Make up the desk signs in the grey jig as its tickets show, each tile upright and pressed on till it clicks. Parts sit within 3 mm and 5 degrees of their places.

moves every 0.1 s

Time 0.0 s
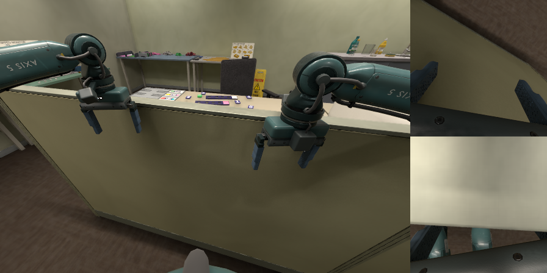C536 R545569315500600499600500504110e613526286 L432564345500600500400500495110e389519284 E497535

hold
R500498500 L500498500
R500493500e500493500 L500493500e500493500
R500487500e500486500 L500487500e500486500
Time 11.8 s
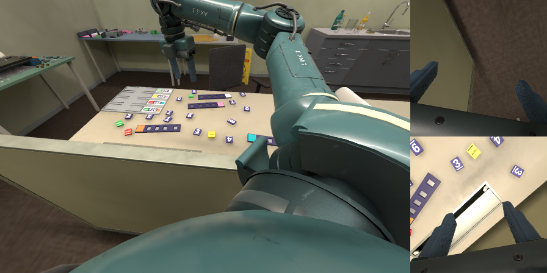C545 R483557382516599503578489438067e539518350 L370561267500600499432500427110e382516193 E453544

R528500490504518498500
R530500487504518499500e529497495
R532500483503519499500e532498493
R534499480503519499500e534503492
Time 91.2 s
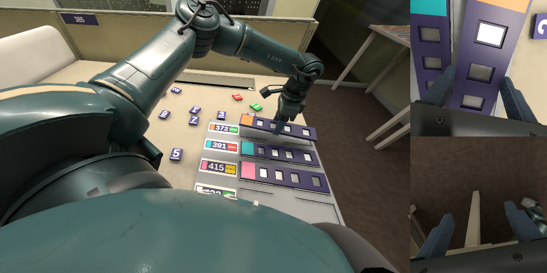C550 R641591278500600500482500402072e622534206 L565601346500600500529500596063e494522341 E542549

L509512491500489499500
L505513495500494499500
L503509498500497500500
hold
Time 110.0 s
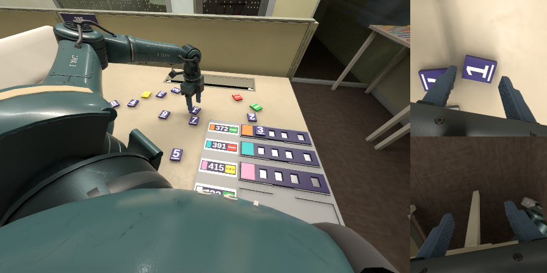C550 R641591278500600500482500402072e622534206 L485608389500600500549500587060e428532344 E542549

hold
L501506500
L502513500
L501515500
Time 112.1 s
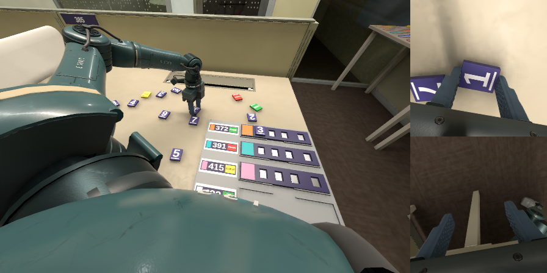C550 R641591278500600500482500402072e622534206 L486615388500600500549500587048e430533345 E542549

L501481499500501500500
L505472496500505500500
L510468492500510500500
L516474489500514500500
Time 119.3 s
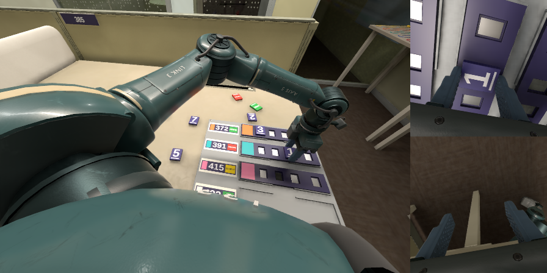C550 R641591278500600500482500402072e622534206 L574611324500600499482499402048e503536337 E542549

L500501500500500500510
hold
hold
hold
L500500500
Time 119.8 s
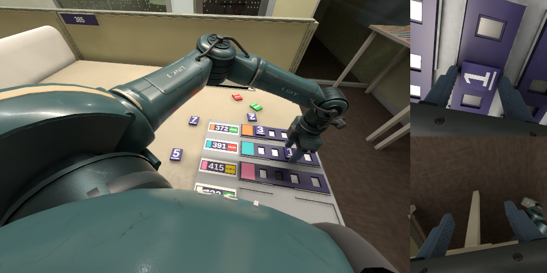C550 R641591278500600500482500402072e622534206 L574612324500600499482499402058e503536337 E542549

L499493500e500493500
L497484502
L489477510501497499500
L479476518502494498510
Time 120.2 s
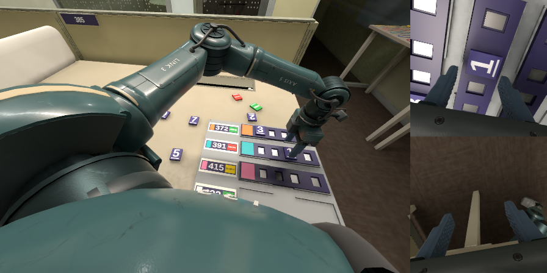C550 R641591278500600500482500402072e622534206 L571604327501600500485501401058e500531339 E542549

L469482527503491498500
L463490533503489498500
L460496536504489497500
L460499535504489497500
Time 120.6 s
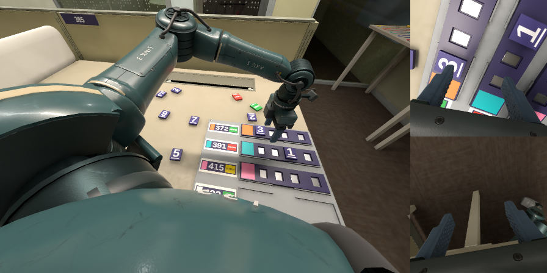C550 R641591278500600500482500402072e622534206 L555600341505600506500506400068e482527346 E542549

L460500535503488497500e454496510
L460500536503488497500e455497507
L460500536503489497500e455499504
L460501535503489497500e456501501
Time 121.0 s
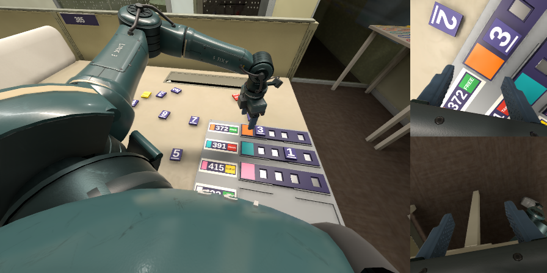C550 R641591278500600500482500402072e622534206 L537600357508599512518511402068e462525350 E542549

L461501535503489496500
L461500535503488496500
L460500536503488496500
L460500536503489495500
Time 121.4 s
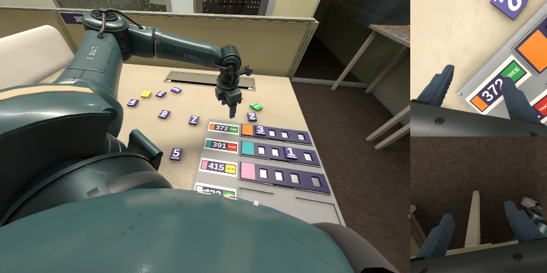C550 R641590278500600500482500402072e622534206 L520600372512598518536513408068e443528348 E542549

L460500536502489495500
L461500536502489495500e468505490
L461500536503489495500e470504489
L460500536503489495500
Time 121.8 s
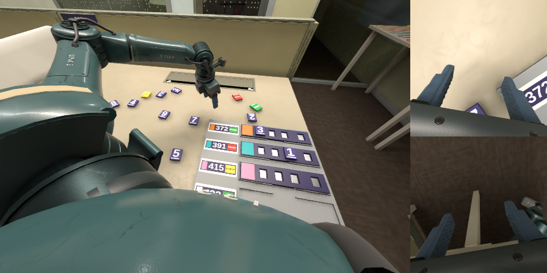C550 R641591278500600500482500402072e622534206 L502600388516596524552513415068e428531344 E542549

L460501535502489495500
L461500536502489494500
L461500536502489494500
L460500536502489494500
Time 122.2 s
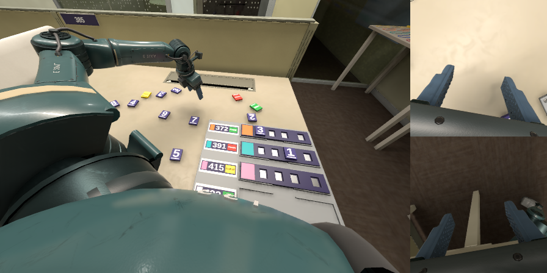C550 R641591278500600500482500402072e622534206 L484600404520593530566510425068e419535339 E542549

L460500536502489494500
L460500536502489494500
L461501536502490494500
L461503536502490494500
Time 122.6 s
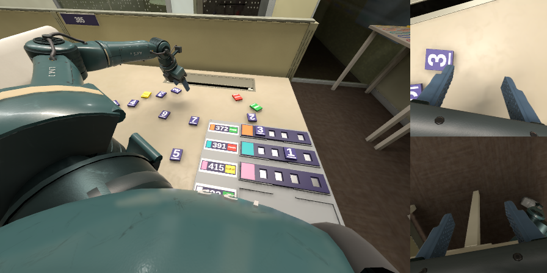C550 R641591278500600500482500402072e622534206 L469601417523591535576506436068e415536337 E542549

L464507533501490494500
L469510528501491495500
Re499500500 L479514519501494497500e508501505
L489514511501497498500
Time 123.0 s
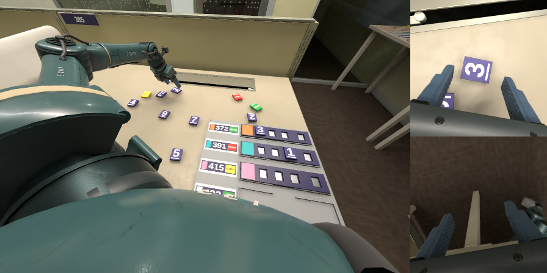C550 R641591278500600500482500402072e622534206 L456605429525589539584500446068e418537338 E542549

L496508505
hold
L500500500
hold
L500501501
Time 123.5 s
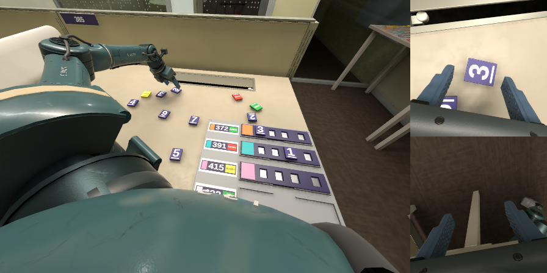C550 R641591278500600500482500402072e622533206 L454607430525588540584500446068e419538339 E542549

L505507503
L509513505
L507515505
L504512503
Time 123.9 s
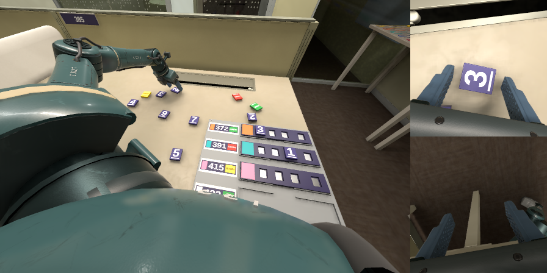C550 R641591278500600500482500402072e622533206 L457611432525588539584500446068e423539341 E542549

L502508501
L500505500
hold
L500501500
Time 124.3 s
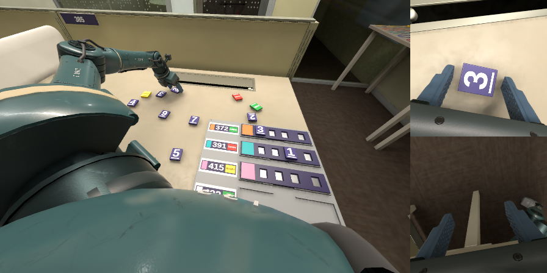C550 R641591278500600500482500402072e622533206 L457614432525588540584500446068e424540342 E542549

L500500500500499500460
L500500500500499500460
L500500500500500500460
L500500500500500500460
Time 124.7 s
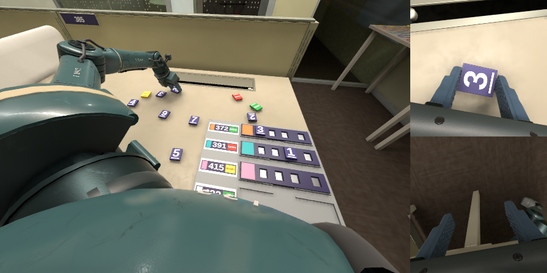C550 R641591278500600500482500402072e622533206 L457614432525588540585500447048e424540342 E542549

L500500500500500500490
L500500500500500500490
L500499500500500500490
L500492500500500500490
L501483499500501500500
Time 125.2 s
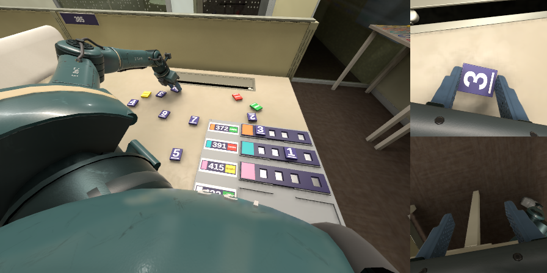C550 R641591278500600500482500402072e622533206 L457612432525588540585500447048e423539342 E542549

L508475491500503500500
L516471481500506500500
L525476470500510500500
L532485463500512500500
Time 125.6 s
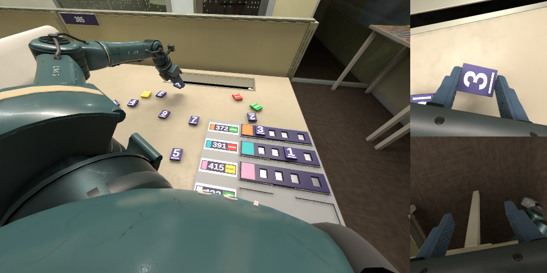C550 R641591278500600500482500402072e622533206 L466601422529588537578500438048e416536338 E542549

L536494460500513500500
L536498459499514500500
L536500458499514500500
L536500458500514500500
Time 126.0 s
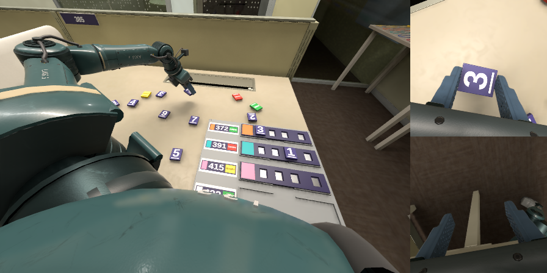C550 R641591278500600500482500402072e622533206 L482600405536588530564501423048e412537334 E542549

L536500458500513499500
L536500459499513499500e502497500
L536500459499514500500e506496503
L536499459500514500500e508496505
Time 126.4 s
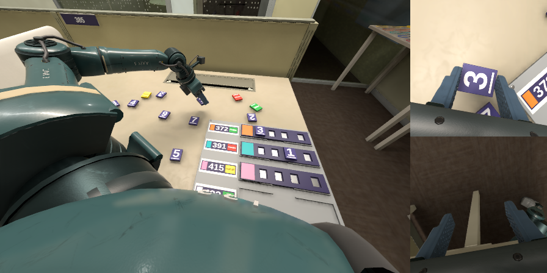C550 R641591278500600500482500402072e622533206 L497600387541588522547500412048e412537334 E542549

L536500458500514500500e510495506
L536500459500514500500e513494509
L536500459500513500500e516496511
L536500459500513500500
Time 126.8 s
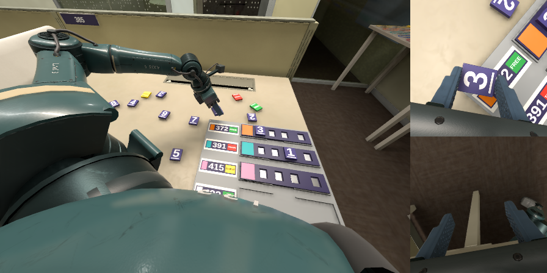C550 R641591278500600500482500402072e622534206 L513600369545588514529500404048e418535338 E542549

L536500459500514500500
L535500459499514500500
L535500459499513500500
L536499460500513500500e532491513
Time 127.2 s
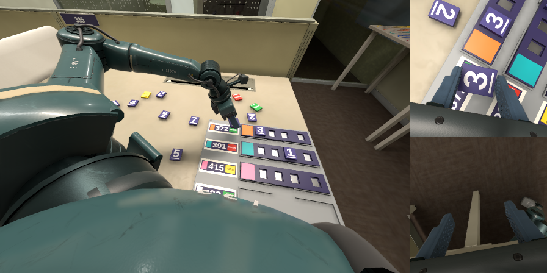C550 R641591278500600500482500402072e622533206 L529600351547588504508500400048e429533344 E542549

L535500459500513500500
L535500460500513500500
L533503462500513500500
L529506467500511500500
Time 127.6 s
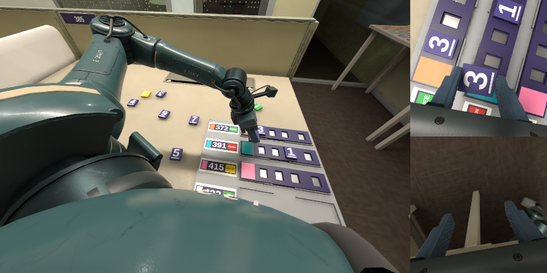C550 R641590278500600500482500402072e622533206 L543600336546589496491500400048e445530349 E542549

L521508477500508499500
L512509486500505499500
L506505494
L502502498
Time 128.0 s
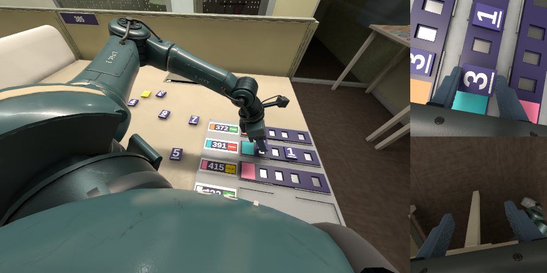C550 R641590278500600500482500402072e622533206 L549603328547588492483500401048e454531350 E542549

hold
hold
L503506500e507499500
L506512500
L506513500
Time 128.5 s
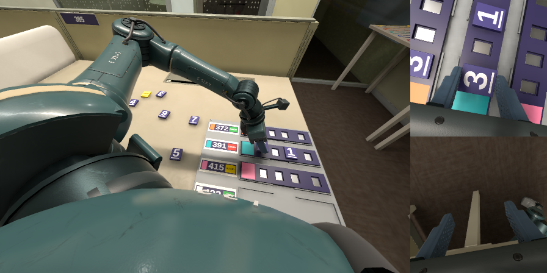C550 R641591278500600500482500402072e622533206 L551606328547588492483500402048e456532350 E542549

L503511500
L501507500
L500505500
L500505500
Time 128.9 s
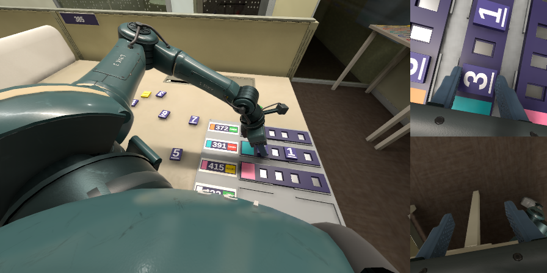C550 R641591278500600500482500402072e622533206 L551609328547588492483500401048e457534350 E542549

L499508500500500501500
L497515500499500503500
L495523500499500505500
L494525500499500506500
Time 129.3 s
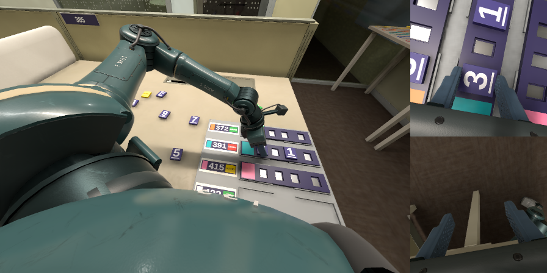C550 R641590278500600500482500402072e622533206 L552610329547588491483500402048e458534351 E542549

hold
hold
hold
L497513500500500503500
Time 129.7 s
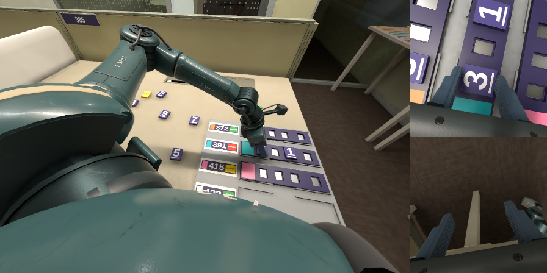C550 R641591278500600500482500402072e622534206 L552610329546588491483499402048e458535351 E542549

L499502500501500500500
L500499500
L500497500
hold
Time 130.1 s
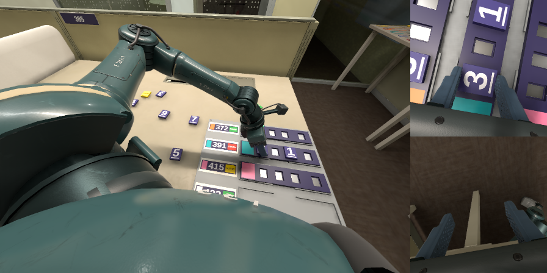C550 R641590278500600500482500402072e622533206 L551609328546588492483500402048e457534350 E542549

hold
hold
hold
L500493500
L500488500e496491500
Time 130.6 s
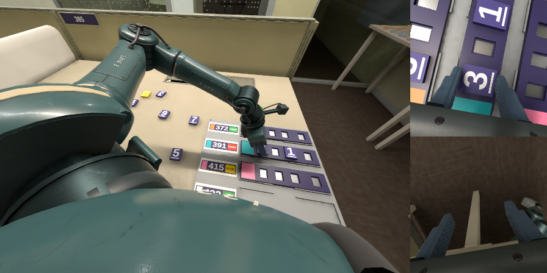C550 R641591278500600500482500402072e622533206 L551609328546589492483500402048e457534350 E542549

L495484501
L491485501
L493490501
hold
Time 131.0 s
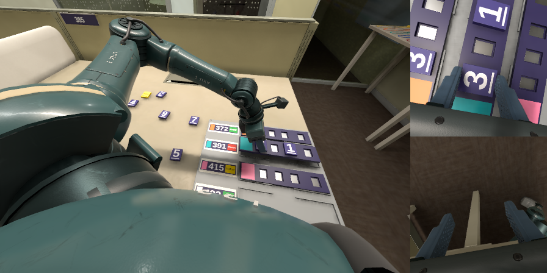C550 R641591278500600500482500402072e622534206 L549604329546588492483500402048e454531350 E542549

L500498500
hold
L501500500
L503504500502500500500
L505507500505500501500
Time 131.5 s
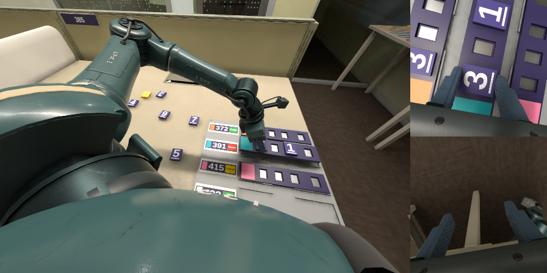C550 R641591278500600500482500402072e622534206 L549604329545589493483501402048e455531350 E542549

L506506500505500501500
L505504500503500500500
L502503500
L501503499
